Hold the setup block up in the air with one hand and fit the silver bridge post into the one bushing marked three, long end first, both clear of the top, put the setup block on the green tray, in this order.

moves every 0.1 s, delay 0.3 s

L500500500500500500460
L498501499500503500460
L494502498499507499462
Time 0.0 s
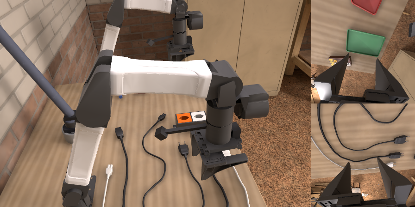C537 R521630352496600500492500600075 L509632500497600499491500600075

L488503497499512498500
L484502496499517498500
L482502495498520497500
L482502494498521497500
L482503494498521497500
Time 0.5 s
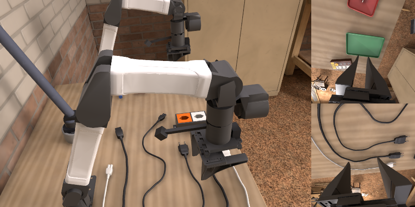C537 R521630353496600500492500600075 L506633499498600499502501600024

L482504494498521497500
L482504494498521498500
L482504494498521498500
L482504494498521497500
L481504495498521497500
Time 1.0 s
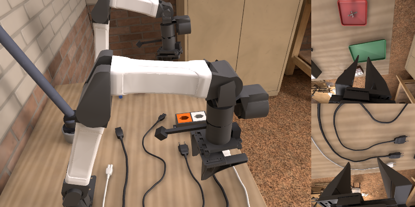C537 R521630353496600500492500600075 L497635497502600496535503594024

L480504494498521497500
L481504494498521498500
L481504494498521498500
L481504494498521498500
L481504493498521497500
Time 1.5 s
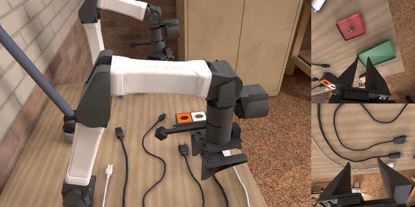C537 R521630353496600500492500600075 L489637494504600493564503576024

L481504493498521497500
L481504494498521497500
L480505494498521498500
L480507494498521498500
L481509494498520498500
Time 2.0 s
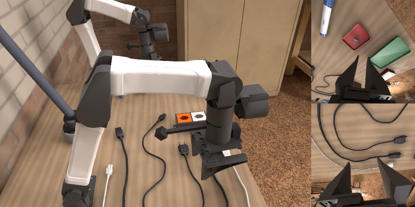C537 R521630353496600500492500600075 L480639491504599489586502551024

L486512495498515498500
L492515496499509499500
L496514498499504499500
hold
hold
